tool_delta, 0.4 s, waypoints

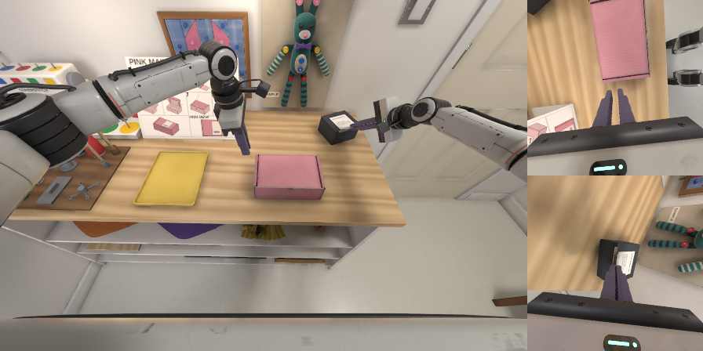R 346 455 590, -26 69 67, -25 -72 64, 2. L -55 414 430, 14 99 7, -2 7 -100, 13. Base. Head 0 52. Camera 552, 0 79 62, 100 0 0

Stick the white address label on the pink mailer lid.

R500493506503500500498 L500499502500500500500 B500500500
